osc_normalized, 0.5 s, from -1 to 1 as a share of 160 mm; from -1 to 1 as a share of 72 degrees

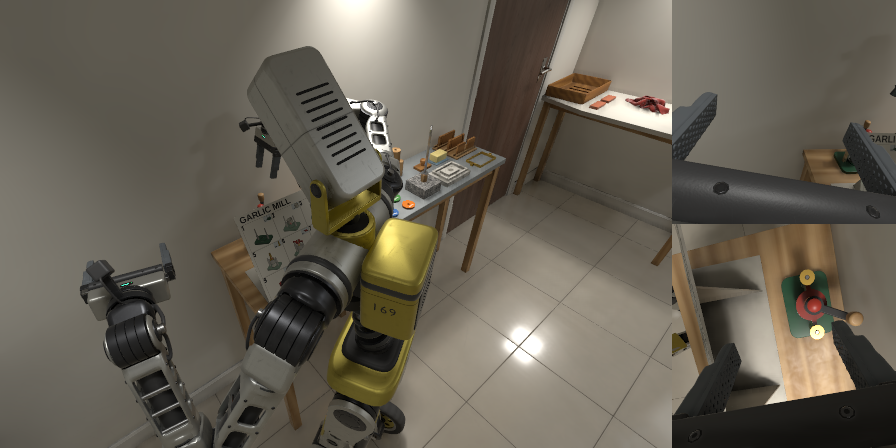R 457 -318 326, 15 27 -95, 89 -45 1, 80. L 396 219 439, 79 -62 -7, -62 -78 -8, 110. Base. Camera -168 489 898, 33 -70 -63, -91 -41 -3

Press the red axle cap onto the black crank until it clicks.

[-0.053, -0.003, 0.014, 0.000, 0.000, 0.000, -0.45, 0.000, 0.000, 0.000, 0.000, 0.000, 0.000, -1.00, 0.000, 0.000, 0.000]
